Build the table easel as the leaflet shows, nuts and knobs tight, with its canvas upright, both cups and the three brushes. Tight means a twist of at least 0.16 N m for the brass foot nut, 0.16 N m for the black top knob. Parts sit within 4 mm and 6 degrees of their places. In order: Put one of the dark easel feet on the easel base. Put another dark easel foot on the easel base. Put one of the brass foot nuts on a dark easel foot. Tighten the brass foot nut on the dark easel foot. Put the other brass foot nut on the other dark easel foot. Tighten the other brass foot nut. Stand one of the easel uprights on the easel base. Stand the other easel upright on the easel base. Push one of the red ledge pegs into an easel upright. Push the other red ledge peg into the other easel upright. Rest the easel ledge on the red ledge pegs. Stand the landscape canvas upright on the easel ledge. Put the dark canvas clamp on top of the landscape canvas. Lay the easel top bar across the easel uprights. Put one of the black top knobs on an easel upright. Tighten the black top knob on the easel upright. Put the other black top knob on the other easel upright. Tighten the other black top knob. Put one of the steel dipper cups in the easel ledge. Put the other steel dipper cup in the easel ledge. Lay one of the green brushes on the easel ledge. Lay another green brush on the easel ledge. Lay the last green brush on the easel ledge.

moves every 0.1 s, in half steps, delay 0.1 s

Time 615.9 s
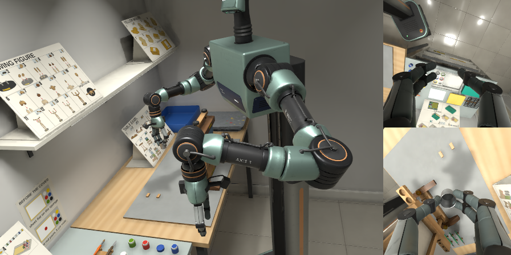C525 R435684602504599488431511572021t500481645i512519646m488518646e498625655 L483644406500600499495499400040t500529645i512471647m488472646e560608403

R578510434501498506500
R579530435501500506500
R576538439502502506500
R572540445502502506500
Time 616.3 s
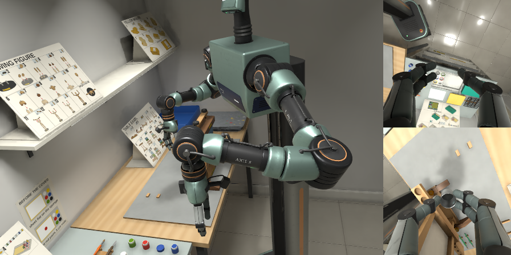C525 R449688590500599489430508571020t500481645i512519646m488518646e509635649 L483644406500600499495499400040t500529645i512471647m488472646e560608403

R569540448502502506500
R567542449502504506500
R564540451504504505500
R565542453504504505500
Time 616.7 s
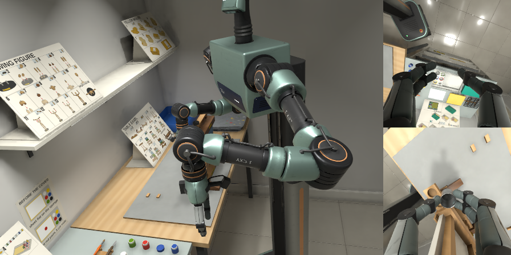C525 R465698578495599491432503573020t500481645i512519646m488518646e540651615 L483644406500600499495499400040t500529645i512471647m488472646e559608403

R551542463
R533542479502502504500
R515532494
hold
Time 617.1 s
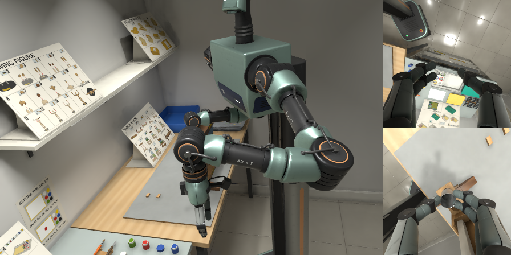C525 R473706571493599493433500574020t500481645i512519646m488518646e554649596 L483645405500600500495500400040t500529645i512471647m488472646e559608404

R502502504500500500500
hold
hold
hold
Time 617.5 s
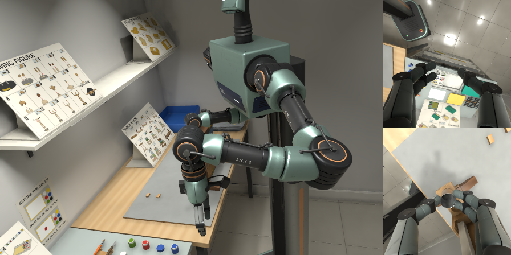C525 R473706572493599493433500574020t500481645i512519646m488518646e554648595 L483644406500600499495499400040t500529645i512471647m488472646e559608404

hold
hold
hold
hold
hold
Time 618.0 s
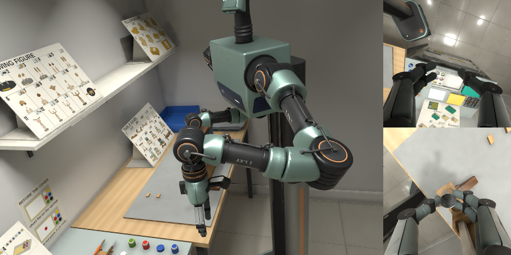C525 R473706572493599493433500574020t500481645i512519646m488518646e554648595 L483644405500600499495499400040t500529645i512471647m488472646e559608404

R500500504
hold
R500500504m500493498
hold
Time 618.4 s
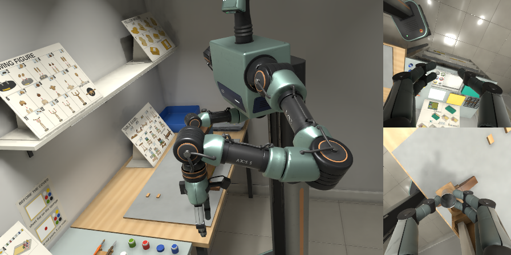C525 R472706572493599493433500574020t500481645i512519646m488518646e554649596 L483644405500600499495499400040t500529645i512471647m488472646e559608404

hold
R503502503504500498500
R506504504507500495500
R505504502505500496500
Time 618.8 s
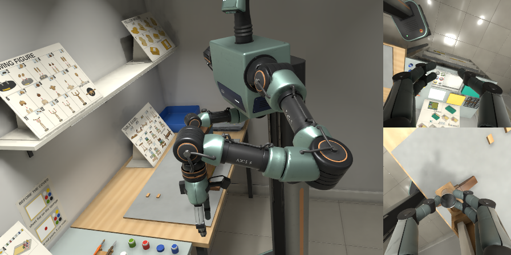C525 R473707572494600495433500574021t500481645i512519646m488518646e553649594 L483644406500600499495499400040t500529645i512471647m488472646e559608404

hold
hold
R502498504500500500500
Rt500505498i500496499m500496499
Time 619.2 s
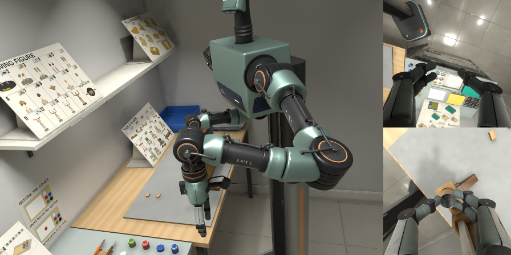C525 R473707572495600496433499574021t500481645i512519646m488518646e553649593 L483644405500600499495499400040t500529645i512471647m488472646e559608404

hold
hold
R501502502t500506498
R501506502
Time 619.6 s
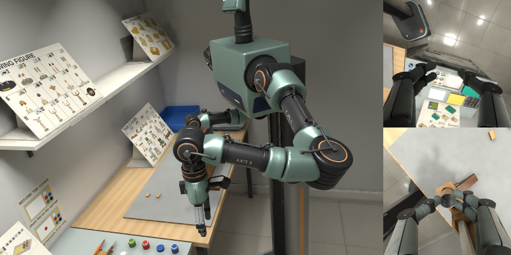C525 R473707572495600496433499574021t500480645i512519646m488518646e553649593 L483644405500600499495499400040t500529645i512471647m488472646e559608404

R502510504
R502512504
R503512503
R503510503
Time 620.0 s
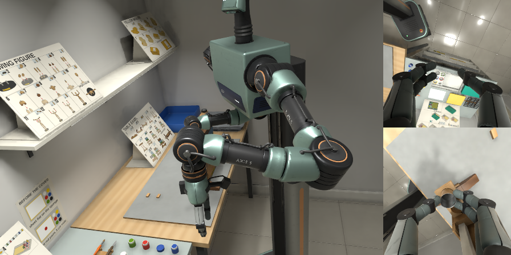C525 R473710572495600496433499574021t500480645i512519646m488518646e553649594 L483644405500600499495499400040t500529645i512471647m488472646e559608404

hold
hold
hold
R501502502
R501506502
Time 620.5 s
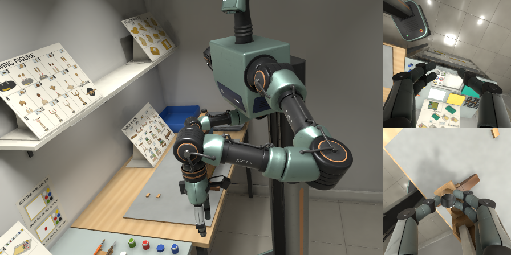C525 R473711572495600496433499574021t500480645i512519646m488518646e553649594 L483644405500600499495499400040t500529645i512471647m488472646e559608404

R501506502
hold
Rt500507498i500495498m500494498
Rt500508497i500494498
Rt500509497i500493498m500493498
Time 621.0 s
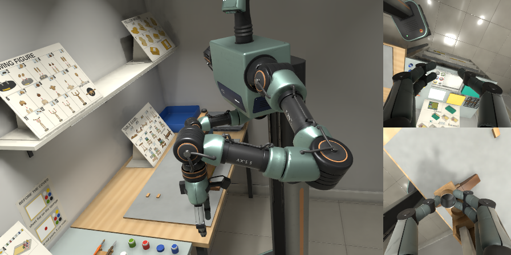C525 R473712572495600496433499574021t500480645i512519646m488518646e553649594 L483644405500600499495499400040t500529645i512471647m488472646e559608404

Rt500504499i500497499m500497499
Rt500499500i500501500m500501500
Rt500498500i500502500m500502500
Rt500497500i500503500m500503500
Rt500496500i500504500m500504500
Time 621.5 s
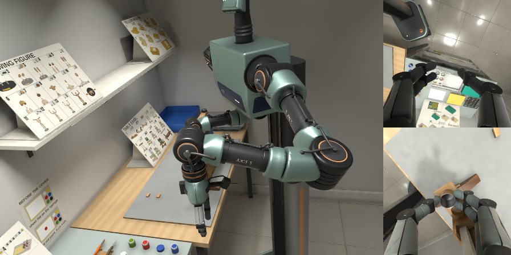C525 R473712572495600496433499574024t500479645i512520646m488519646e553649594 L483644405500600499495499400040t500529645i512471647m488472646e559608404

Rt500493500i500507500m500508500
hold
Ri500505500
hold
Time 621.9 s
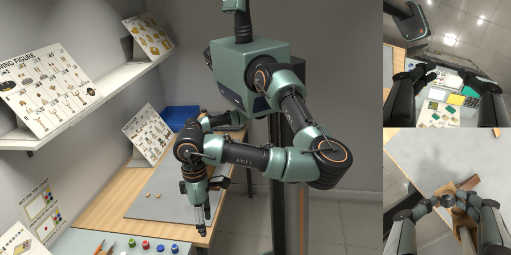C525 R473712572495600496433499574036t500472645i512526646m488526646e553649594 L483644405500600499495499400040t500529645i512471647m488472646e559608404

hold
R492486506m500501500
R476464510t500498500i500501500m500502500
R456442504492494501500
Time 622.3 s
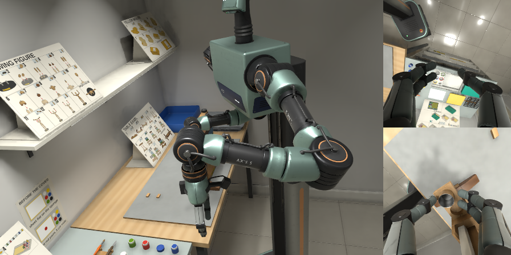C525 R471708573495600496433499574040t500471645i512528646m488528646e550650596 L483644405500600499495499400040t500529645i512471647m488472646e559608404

R442428492481488502500
R437426490474482500500
R445438500470478500500
R461460517472480501500
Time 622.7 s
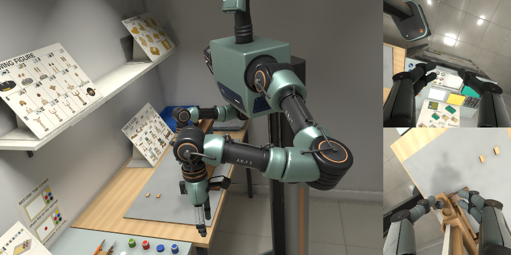C525 R460696571495598483426508567043t500469645i512529646m488530646e537654609 L483644405500600499495499400040t500529645i512471647m488472646e559608404

R476480536476484500500
R488498549480488500500
R490504552482488499500
R492512558482488499500
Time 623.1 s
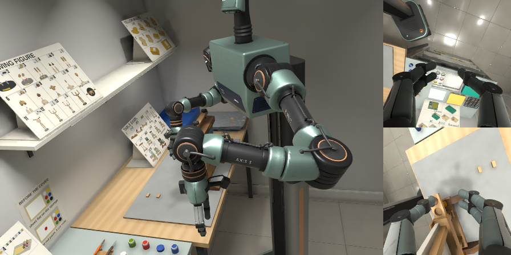C525 R455692578498594467419518556043t500469645i512529646m488530646e521641642 L483644406500600499495499400040t500529645i512471647m488472646e560608403

R494518568482488499500
R496522576482490499500
R498526586484490498500
R499530598484488498500
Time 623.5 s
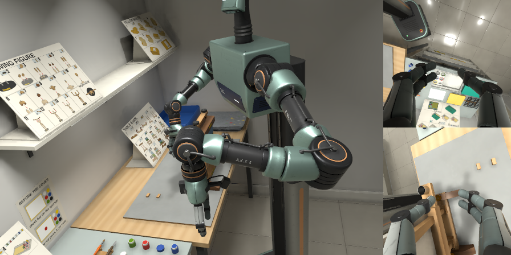C525 R453696592503590456415525546043t500469645i512529646m488530646e508613663 L483644406500600499495499400040t500529645i512471647m488472646e559608404

R500532607488488497500
R504532605492492492500
R517532604502496488500
R528530599509498485500
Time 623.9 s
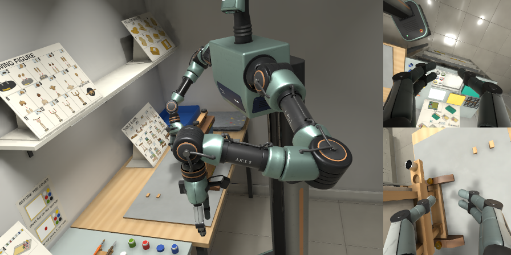C525 R453703614510586450413532538043t500469645i512529646m488530646e500598668 L483644406500600499495499400040t500529645i512471647m488472646e560608403

R535528601517498484500
R537528602521500482500
R539526601524500485500
R539524601527498491500
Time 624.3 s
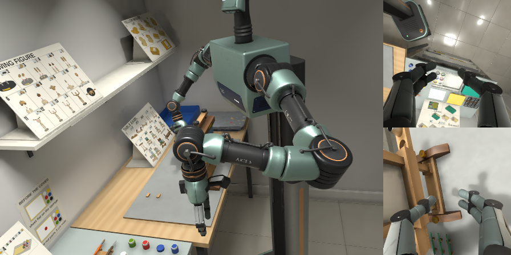C525 R462711639521590462417537543043t500469645i512529646m488530646e501598668 L483644406500600499495499400040t500529645i512471647m488472646e559608403

R536522600525496493500
R537522602524496496500
R540520603523496499500
R540518603524494500500
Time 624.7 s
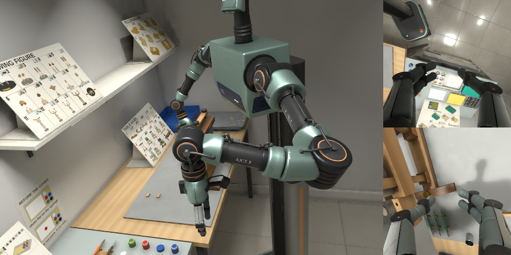C525 R468715658525594477417533546043t500469645i512529646m488530646e501597668 L483644406500600499495499400040t500529645i512471647m488472646e559608403

R536518600523490503500
R537518602522488506500
R535516602518486512500
R536514604518484516500
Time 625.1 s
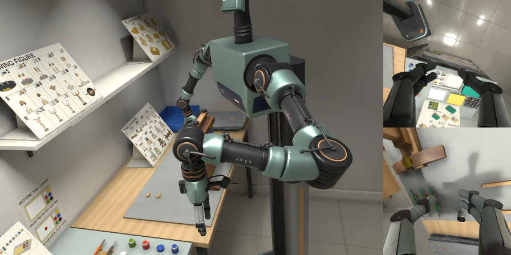C525 R476720683521598495413521544043t500469645i512529646m488530646e504596669 L483644406500600499495499400040t500529645i512471647m488472646e559608404

R536512604517482519500
R534512603516480522500
R528518586513482520500
R522526562509488516500
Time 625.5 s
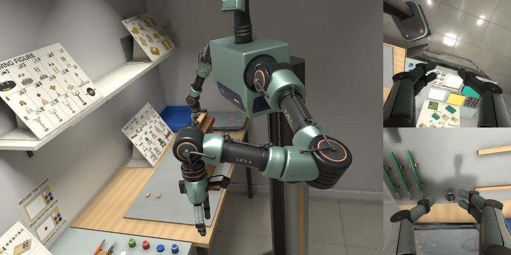C525 R483723704507599508406504533043t500469645i512529646m488530646e512599669 L483644406500600499495499400040t500529645i512471647m488472646e559608404

R512520534506492508500
R505508511
hold
hold
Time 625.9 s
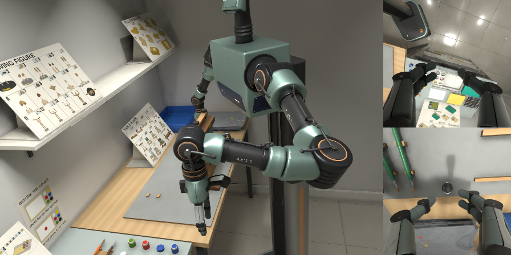C525 R484726708503599510404500529043t500469645i512529646m488530646e515604667 L483644406500600499495499400040t500529645i512471647m488472646e559608404

hold
hold
hold
hold
hold
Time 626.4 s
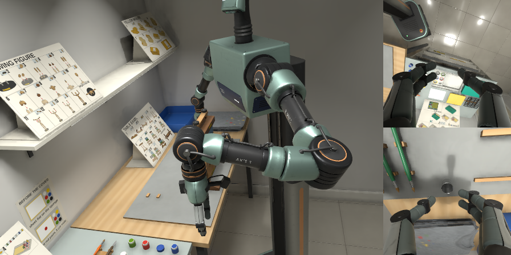C525 R484726708503599510404500529043t500469645i512529646m488530646e515604667 L483644406500600499495499400040t500529645i512471647m488472646e559608404

R503498497
hold
hold
hold
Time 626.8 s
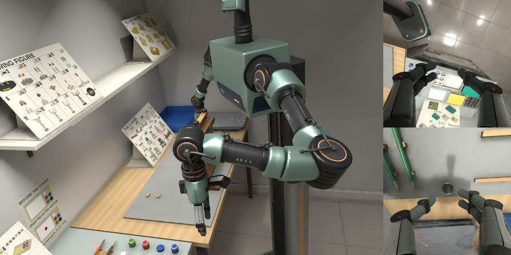C525 R484726708503599511404500529043t500469645i512529646m488530646e515604668 L483644406500600499495499400040t500529645i512471647m488472646e559608404

R502516499
R501536497500502500500
R501546497
R501544497
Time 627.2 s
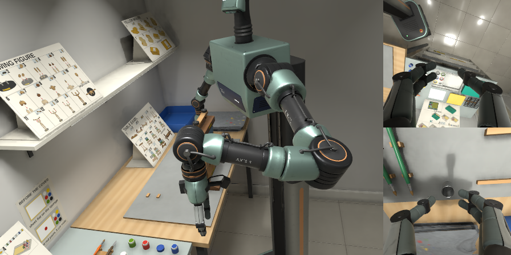C525 R484731708503599510405500530043t500469645i512529646m488530646e517610665 L483644406500600499495499400040t500529645i512471647m488472646e559608404

R502536499500500500500
R502526499
R502514499
R502504499500500500500
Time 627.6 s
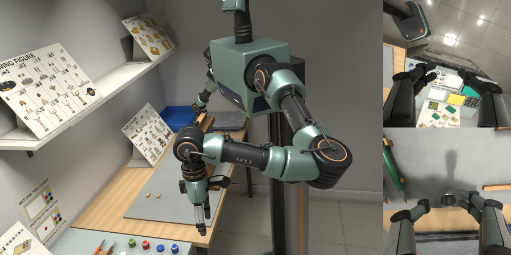C525 R484738707503599510405500530043t500469645i512529646m488530646e516621660 L483644406500600499495499400040t500529645i512471647m488472646e559608404

hold
hold
Rt500503500i500497500m500496500
Rt500511500i500489500m500488500
Rt500511500
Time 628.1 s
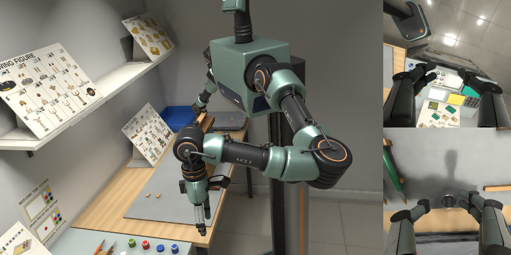C525 R484738707503599510405500530040t500470645i512528646m488528646e515622659 L483644406500600499495499400040t500529645i512471647m488472646e559608404

Rt500502500i500499500m500499500
Rt500509497i500493498m500493498
Rt500501500i500499500m500499500
Rt500509498i500493499m500492499
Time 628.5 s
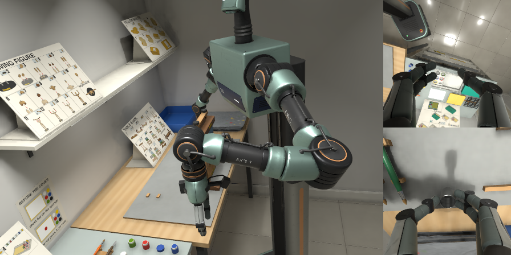C525 R484738707503599510405500530023t500480644i512520646m488520646e515622659 L483644406500600499495499400040t500529645i512471647m488472646e559608404

Rt500515495i500488497m500488497
Rt500520492i500485495m500484495
Rt500517493i500487495m500487495
Rt500515494i500488496
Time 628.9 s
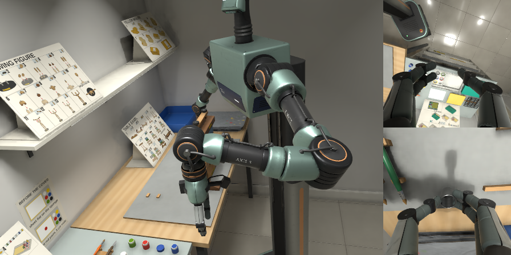C525 R484738707503599510405500530020t500481645i512518646m488518646e515622659 L483644406500600499495499400040t500529645i512471647m488472646e559608404

Rt500513495i500489497m500489496
Rt500512496i500491497m500490497
R502494499t500511496m500491497
R501474502t500510496i500492497m500492497
R497450499500498500500t500510497i500493498
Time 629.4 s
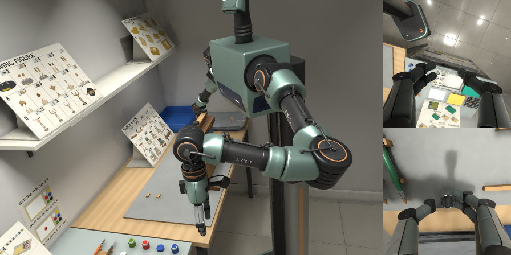C525 R484736708503599510405500530020t500481645i512518646m488518646e516619661 L483644406500600499495499400040t500529645i512471647m488472646e559608404

R487440480497494503500t500509497m500492498
R473444453494490507500
R460464428493488509500m500493498
R452482414491486510500
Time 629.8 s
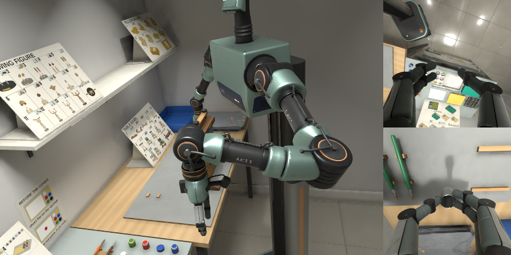C525 R480726701500600508403498525020t500481645i512518646m488518647e515604667 L483644406500600499495499400040t500529645i512471647m488472646e559608404

R445490408491484510500t500509497i500494498
R444492411492482512500t500508497
R443492409490482513500
R449492411490484513500m500494498
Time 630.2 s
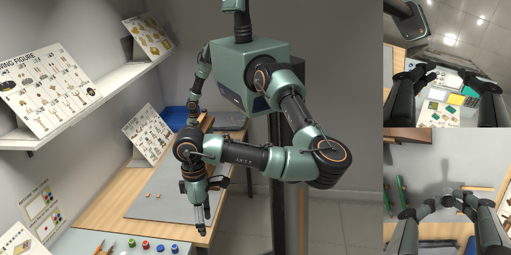C525 R468725682491600502401491514020t500481645i512518646m488518647e508596670 L483644406500600499495499400040t500529645i512471647m488472646e559608404

R448490409492484512500
R451488406493484509500
R459484404494488507500
R466478401494492507500
